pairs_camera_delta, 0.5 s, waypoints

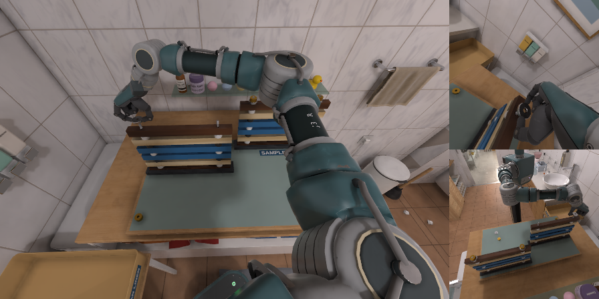R -283 -92 558, 0 64 77, -100 2 -2, 17, tips 18 24 107, 17 68 108, 6 45 65, -10 42 57, -22 41 52. Base. Head -32 50. Camera 1517, 0 -65 -76

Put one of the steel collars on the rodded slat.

position x=+0 y=+12 z=+14 grip=-15 thumb thumb_x=+0 thumb_y=+4 thumb_z=-1 index index_x=+0 index_y=-4 index_z=-1 middle middle_x=+0 middle_y=+0 middle_z=+0 ring ring_x=+0 ring_y=+0 ring_z=+0 little little_x=+1 little_y=+0 little_z=+1
